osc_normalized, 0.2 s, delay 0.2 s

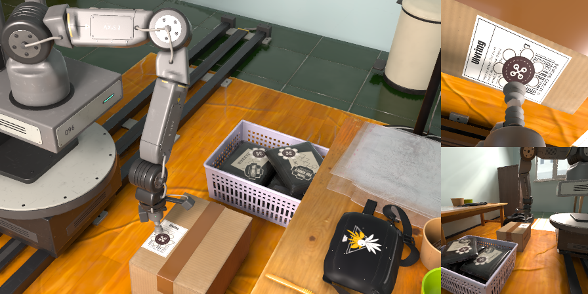R 417 -30 181, 9 5 -100, 57 -82 1, 40. Camera 961 -859 1253, -32 71 -62, 90 44 4

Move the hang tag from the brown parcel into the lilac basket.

[0.013, 0.002, -0.051, -0.008, 0.021, 0.000, -1.00]
